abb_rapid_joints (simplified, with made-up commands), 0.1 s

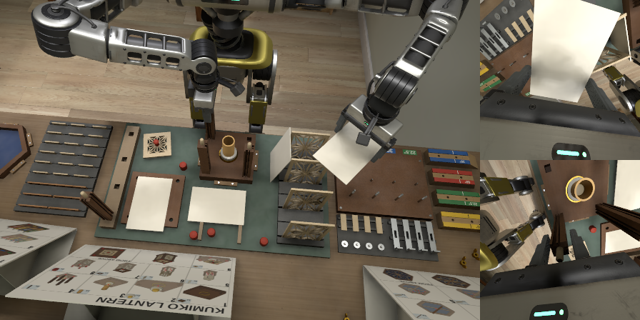R joints 104 20 -105 123 -84 75 11, 300 -30 995, 0 0 -100, 100 -2 0, 38. L joints 127 70 -124 108 -78 88 -9, 400 354 1058, 0 0 -100, -67 -74 0, 103. Torso joints 459. Base. Camera 822 78 1746, -45 -1 -89, -8 100 3
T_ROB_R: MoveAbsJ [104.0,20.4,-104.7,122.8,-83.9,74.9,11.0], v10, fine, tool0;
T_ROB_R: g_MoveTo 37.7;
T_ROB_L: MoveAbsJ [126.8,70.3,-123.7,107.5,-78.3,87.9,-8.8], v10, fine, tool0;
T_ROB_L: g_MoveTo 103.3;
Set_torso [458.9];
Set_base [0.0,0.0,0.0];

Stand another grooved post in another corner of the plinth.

T_ROB_R: MoveAbsJ [105.5,20.8,-102.8,122.9,-81.3,76.4,10.4], v80, fine, tool0;
T_ROB_L: MoveAbsJ [126.9,70.4,-123.7,107.6,-78.3,87.9,-8.8], v10, fine, tool0;
T_ROB_L: g_MoveTo 92.0;
Set_base [-0.2,0.0,0.0];
